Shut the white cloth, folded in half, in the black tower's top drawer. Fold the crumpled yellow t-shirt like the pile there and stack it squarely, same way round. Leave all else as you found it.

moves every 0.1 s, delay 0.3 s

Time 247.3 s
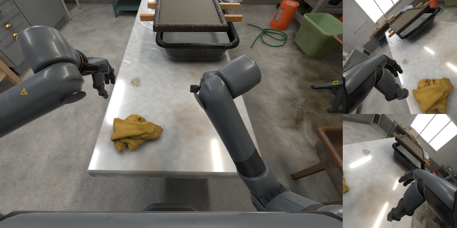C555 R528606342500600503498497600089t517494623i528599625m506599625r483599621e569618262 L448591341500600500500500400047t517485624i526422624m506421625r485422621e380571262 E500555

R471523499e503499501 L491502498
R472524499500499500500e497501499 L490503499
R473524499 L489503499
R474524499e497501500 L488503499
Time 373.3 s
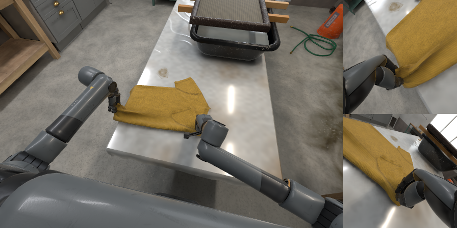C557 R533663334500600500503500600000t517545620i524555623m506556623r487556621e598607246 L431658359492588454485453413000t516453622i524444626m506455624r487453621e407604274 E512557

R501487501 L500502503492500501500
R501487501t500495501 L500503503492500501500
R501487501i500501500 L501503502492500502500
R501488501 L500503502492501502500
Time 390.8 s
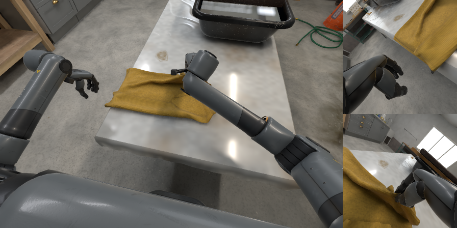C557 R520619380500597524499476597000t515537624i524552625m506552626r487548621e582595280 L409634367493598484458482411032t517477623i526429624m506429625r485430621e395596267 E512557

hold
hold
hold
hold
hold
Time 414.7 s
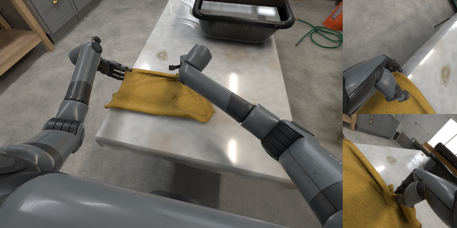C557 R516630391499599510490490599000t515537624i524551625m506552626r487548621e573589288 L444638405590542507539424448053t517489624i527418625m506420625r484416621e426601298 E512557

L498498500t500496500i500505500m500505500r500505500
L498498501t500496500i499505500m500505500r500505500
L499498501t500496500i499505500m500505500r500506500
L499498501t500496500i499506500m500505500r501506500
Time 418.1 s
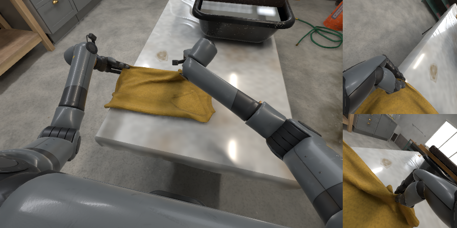C557 R520622391499599514492486599000t514537624i524551625m506552626r487548621e576589288 L445629404591540510536437431000t516464624i524452624m506452625r487453621e424604291 E512557

R500496494505503500500 L501496495512503499500
R501496493506503500500 L501496495512503500500
R501497491506503500500 L500497494512503500500
R500497490505503500500 L500497494512503499500
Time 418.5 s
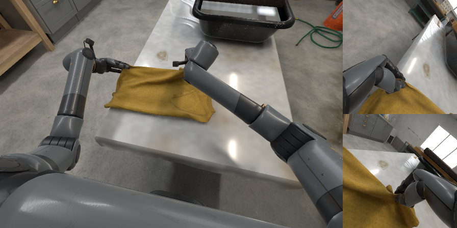C557 R520620390499598521496479598000t514537624i524551625m506552626r487548621e579590286 L446627402592537513531451419000t516464624i524452624m506452625r487453621e423608286 E512557

R499498490505503500500 L500497494511504499500
R498498490506503500500 L500497494511504499500
R499498490506503500500 L499498495512503499500
R499498489505503500500 L499498495512503500500
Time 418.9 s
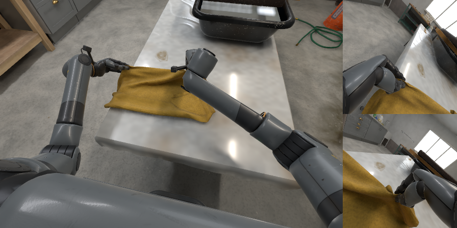C557 R520619386500596529500471596000t514537624i524551625m506552626r487548621e581594282 L446626400593535514527466410000t516464624i524452624m506452625r487453621e424611281 E512557

R499499490505503500500 L500499494512503500500
R499500490505503499500 L500499494512504499500
R499500491506503499500 L499499495512504499500
R499501492506503500500 L499500496511503499500
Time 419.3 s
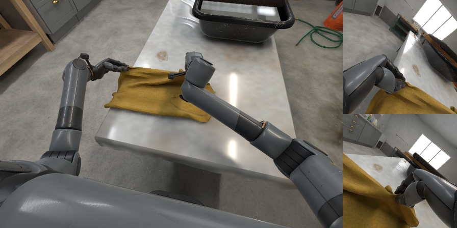C557 R520618383502593536504463593000t514537624i524551625m506552626r487548621e582597279 L446625398593533515523481404000t516464624i524452624m506452625r487453621e424612279 E512557

R498502492506503499500 L499501495511503499500
R498502492506503499500e501504494 L500501495512504500500
R499502492506503499500 L499501495512504500500
R499503492506503499500 L500500496512503499500
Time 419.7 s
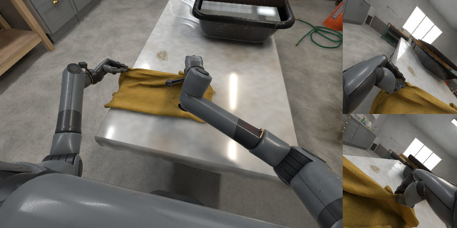C557 R519618379505589545508454589000t514537624i524551625m506552626r487548621e582601274 L445625395595528516517500401000t516464624i524452624m506452625r487453621e426614276 E512557

R499504492506503499500 L500500496512503499500
R499504492507503499500 L499501495511504500500
R498506492507503499500 L499501495511504500500
R498506493506503499500 L499501496512503499500
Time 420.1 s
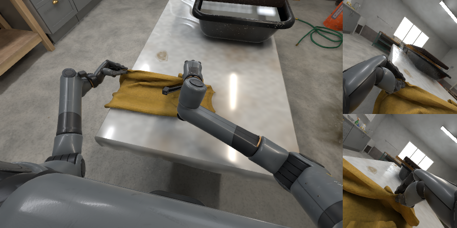C557 R519619375508584553511446583000t514537624i524551625m506553626r487548621e582603272 L445625393595525516512518402000t516464624i524452624m506452625r487453621e428614277 E512557

R498505493506503499500 L500502496512503499500
R499507492506503499500 L500502496512504500500
R499507492506503499500 L499502496512504500500
R498507493507503499500 L499502496511503500500
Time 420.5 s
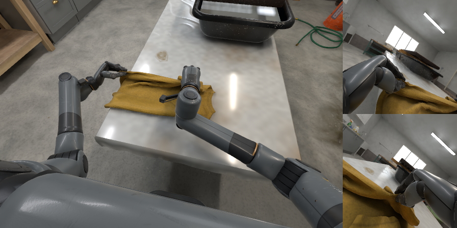C557 R518621372512578561514438577000t514537624i524551625m506553626r487548621e581606269 L445626391596522515507535407000t515464624i524452624m506452625r487453621e429613279 E512557

R498507493506503499500 L499502496510503500500
R499507494505503499500 L500503496509503500500
R499505495504502499500 L500502497508503499500t507461480
R499504497503501499500 L499501498506502500500
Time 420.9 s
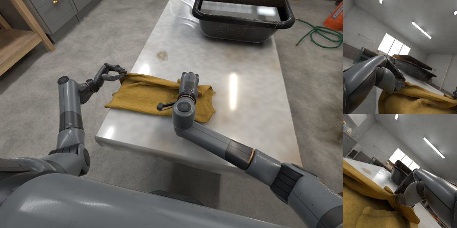C557 R518624369516572568516430570000t514537624i524551625m506553627r487548621e580608266 L445627389597520514502551414000t515464624i524452624m506452625r487453621e429612283 E512557

R500502498 L499501499503501500500
hold
hold
hold
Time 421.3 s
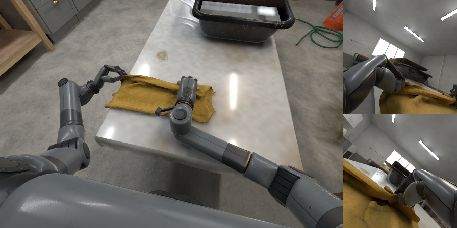C557 R517626368518568571517427566000t514538623i524551625m506553627r487548621e579608265 L445628388597518513500558419000t515463624i524452624m506452625r487453621e429610286 E512557

hold
R500500500
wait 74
R500498501499500500500 L500499501498499500500
R501497503498499500500 L500499502496499500500
R501495505496498501500 L501498502493498500500
R502494506494497501500 L501497503491497501500
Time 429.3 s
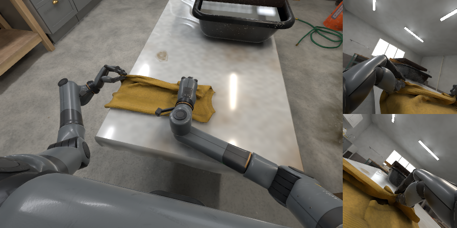C557 R518626368518569570517427567000t514538623i524551625m506553627r487548621e579608266 L445628389598518513500558418000t515463624i524452624m506452625r487453621e429610286 E512557

R502493507493497501500e506494506 L501498504489497501500
R502493508493497501500 L500498504488496500500
R502494509493496501500 L500499504488496500500
R502494509492496502500 L501498505488496500500
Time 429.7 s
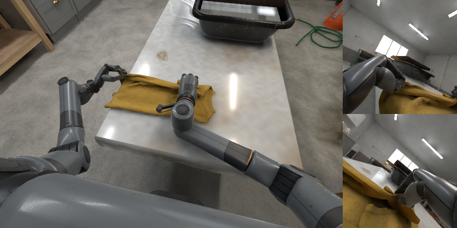C557 R518624370515573567515432571000t514538623i524551625m506553627r487548621e580608266 L445627390597520514502549413000t515463624i524452624m506452625r487453621e429612283 E512557

R502495509492496502500 L501498505487496501500
R502496509492496501500 L500499505487496501500
R502497509492496501500 L500499505487496500500
R502497509493497501500 L501499505487496500500
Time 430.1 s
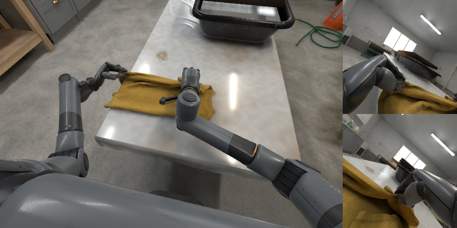C557 R519621374510581557512442580000t514537624i524551625m506553627r487548621e582604270 L445627392596523515508530405000t516463624i524452624m506451625r487453621e428614279 E512557

R502498509493497501500 L501499505488496501500
R502497510492496502500 L500499505488496501500
R502498510492496501500 L500500505487496501500
R502499510492496501500 L500500505487497501500
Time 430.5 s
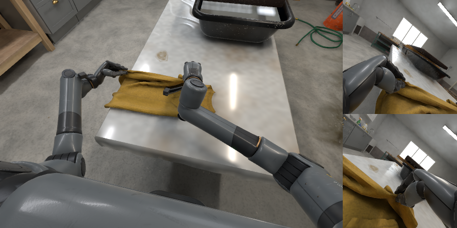C557 R519621377506587548508452587000t514537624i524550625m506553626r487548621e582602273 L445626394595526516513511402000t516463624i524452624m506451625r487453621e426614277 E512557

R502500510492495501500 L501500505487497500500
R502500510493495500500 L501500506487496500500
R502501510493495499500 L500500506488496501500
R501502510493495499500 L500500506488496501500
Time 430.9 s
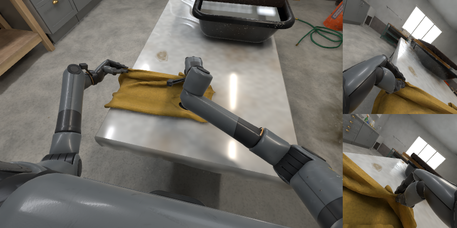C557 R520621382502593537503463593000t514538623i524550625m506553626r487548621e582598278 L445626397594530515519492402000t516463624i524452624m506451625r487453621e424612278 E512557

R501504511493495499500 L500501506487496501500
R501505511493494500500 L500501506487496501500
R501506511493494500500 L500502506487496500500
R502507511493495500500 L500502506487497500500
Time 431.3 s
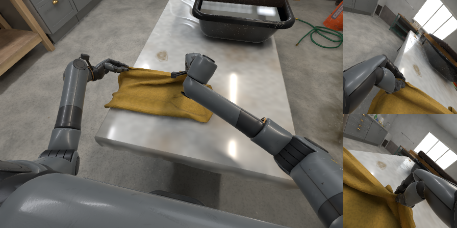C557 R521622386501596527496473596000t514538623i524550625m506553626r487548621e581594282 L445627399593534515525474407000t516463624i524451624m506451625r487453621e423611281 E512557

R501508511494495500500 L500503506487497501500
R501508511494494499500 L500502506488496501500
R502510512493495499500 L500503506488496501500
R501510512493495500500 L500503506487496501500
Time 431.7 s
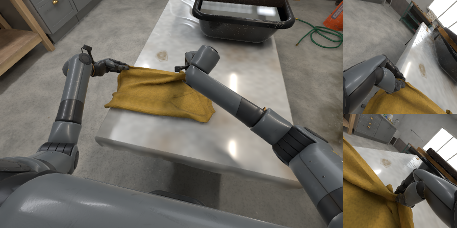C557 R521625390499599516488484598000t514538623i524550625m506553626r487548621e579589287 L445628402592537513530456415000t516463624i524451624m506451625r487453621e422608286 E512557

R500510511494495500500 L500503506488497501500
R501509509495496499500 L499503505490497500500
R501507507496497499500 L500502504492498500500
R501505505497498500500 L500501503495499501500
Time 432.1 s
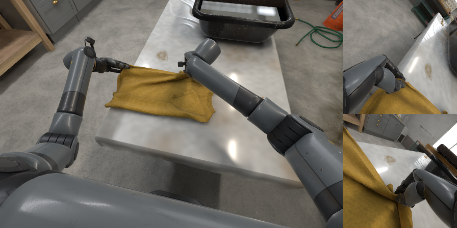C557 R522630395499600506479494598000t514538623i524550625m506553626r487548621e574584292 L445629404591540511535441427000t516463624i524451624m506451625r487453621e423604291 E512557

L500500501497499501500
R501501500500499500500
hold
hold
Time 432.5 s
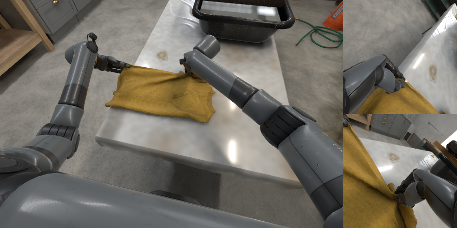C557 R522632398500600500475500597000t514538623i524550625m506553626r487548621e570581294 L445630406591541510537434435000t516463624i524451624m506451625r487453621e423602295 E512557

hold
R500501500
R500502500
R500503500
R500503500
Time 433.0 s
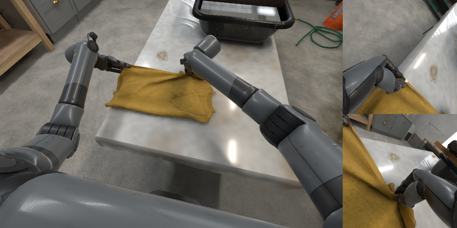C557 R522633398500600500475499597000t514538623i524550625m506553626r487548621e570582294 L445630406591541510537434435000t516463624i524451624m506451625r487453621e423602295 E512557

R500503500
hold
R501503500
hold
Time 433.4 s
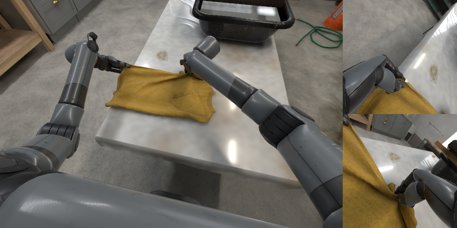C557 R522633398500600501475499597000t514538623i524550625m506553626r487548621e570582294 L445630406591541510537434435000t516463624i524451624m506451625r487453621e423602295 E512557

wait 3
R500503500t508536482i498479490m500487493r500502500
R500503501t505515494i500499499m500504498r499516502
R500503503t503482501i502527502m500525500r497534502
R499503503t503465501i503535501m500537500r497535501
R499502503t503460500i503533499m500533499r498523499
R499503503t501475499i503529495m500524496r499510498
R499502504t500492498i502520494m500514495r499507498
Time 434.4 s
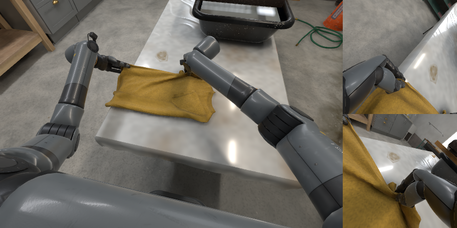C557 R522634399500600501475499597013t516534623i525561626m506565626r485569624e568581295 L445630406591541510537434435000t516463624i524451624m506451625r487453621e423602295 E512557

R499501504i501514495m500503499
R499500503t499502500i500505499m500496502
R499501502i499494503
R499502503i499491504
